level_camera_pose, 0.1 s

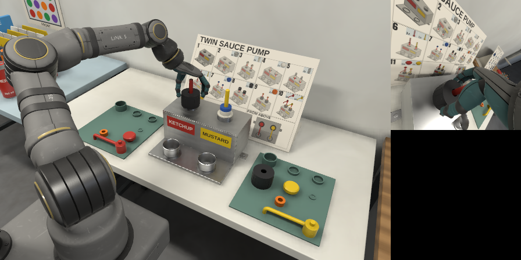R -4 454 788, -1 100 0, 99 1 11, 61, tips 11 3 105, 20 77 105, 5 76 105. Base. Camera 616, 1 60 80, 100 -2 0
R499613447499600500599501511061t500500500i500500500m500500500 B500500500

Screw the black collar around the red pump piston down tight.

R499614447500600500579500562062
